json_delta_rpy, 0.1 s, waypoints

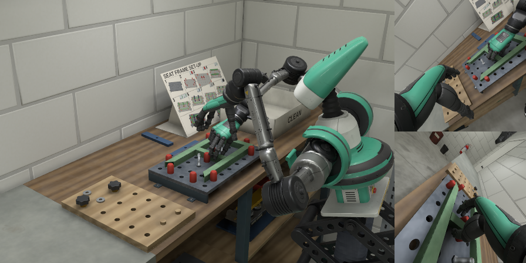R 465 167 74, 27 16 -95, 14 97 21, 41, tips 15 19 125, 23 75 126, 7 74 126, -10 40 66, -22 39 60. L 359 382 270, 0 0 -100, -97 24 0, 96, tips 15 12 123, 21 -106 124, 4 -106 125, -13 -107 122, -28 -104 102. Base. Camera -186 1499 804, 45 -80 -40, -87 -49 1

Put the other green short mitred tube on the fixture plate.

{"right": {"position": {"x": -6.7, "y": -17.8, "z": 70.7}, "rotation": {"roll": -0.1, "pitch": 0.3, "yaw": -0.1}, "grip": 0.42, "thumb": {"thumb_x": 0.0, "thumb_y": 1.0, "thumb_z": 0.0}, "index": {"index_x": 0.4, "index_y": 0.4, "index_z": 0.0}, "middle": {"middle_x": 0.0, "middle_y": 0.1, "middle_z": 0.0}, "ring": {"ring_x": -0.1, "ring_y": 0.5, "ring_z": -0.1}, "little": {"little_x": 0.2, "little_y": 0.0, "little_z": 0.1}}, "left": {"position": {"x": -0.4, "y": 0.0, "z": 0.7}, "rotation": {"roll": 0.1, "pitch": -0.2, "yaw": 0.6}}, "base": {"forward": 0.1, "left": -0.5, "turn_left": 0.0}}
